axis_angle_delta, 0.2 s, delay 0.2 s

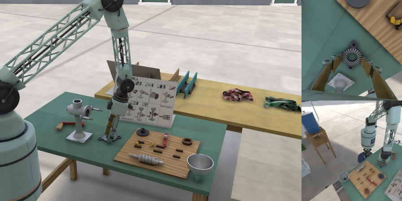R 530 -268 15, -14 23 -96, -85 -53 0, 83. Base. Camera -891 -975 1010, 86 28 -43, 33 -94 5

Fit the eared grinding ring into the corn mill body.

position: 0.1 -0.2 2.7; rotation: -0.55 -0.36 -0.75 0.1; gripper: 7.4
base: 0.0 0.0 0.0
